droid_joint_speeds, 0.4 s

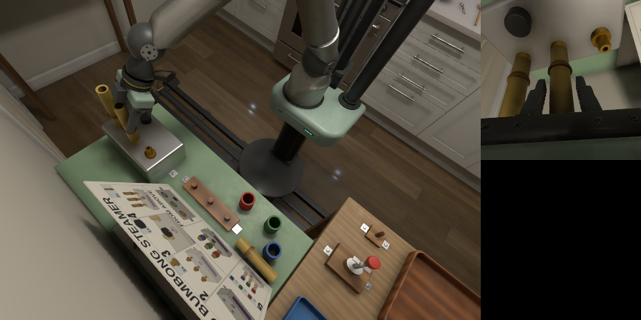R joints 17 27 -5 96 12 31 -17, 631 -217 175, 45 -11 -89, 23 97 0, 42. Torso joints 510. Camera 759 230 713, -42 -26 -87, -68 73 11

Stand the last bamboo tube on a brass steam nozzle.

[-0.01, -0.09, -0.01, 0.03, -0.02, 0.06, 0.01, 0.61, 0.000]
